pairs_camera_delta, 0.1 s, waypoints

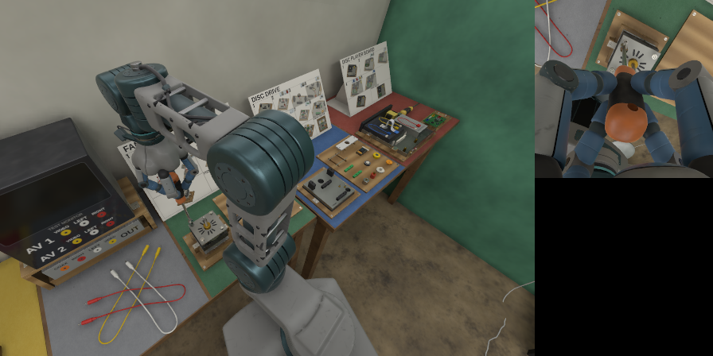R -233 22 594, 0 66 75, 94 -26 23, 27, tips 0 -23 156, 23 0 157, 0 24 157, -20 0 156. Base. Camera 1562, 0 -66 -75

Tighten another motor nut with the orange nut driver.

position x=+9 y=+8 z=-7 rotation rx=-0.2 ry=-36.2 rz=-41.0 grip=-15 thumb thumb_x=+0 thumb_y=+21 thumb_z=-11 index index_x=-34 index_y=+1 index_z=-22 middle middle_x=+1 middle_y=-36 middle_z=-23 ring ring_x=+30 ring_y=+1 ring_z=-19
